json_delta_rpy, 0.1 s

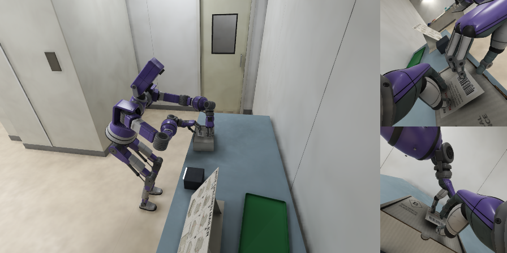R 520 -6 120, 57 7 -82, 82 4 57, 29, tips 15 23 124, 21 66 125, 4 66 125, -12 67 121. L 605 0 95, 1 -2 -100, -14 99 -2, 26, tips 15 -26 125, 21 -67 126, 4 -67 125, -13 -68 121. Base. Camera 738 -1290 995, -18 82 -54, 98 18 -4

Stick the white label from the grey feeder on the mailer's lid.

{"right": {"grip": 0.26}}
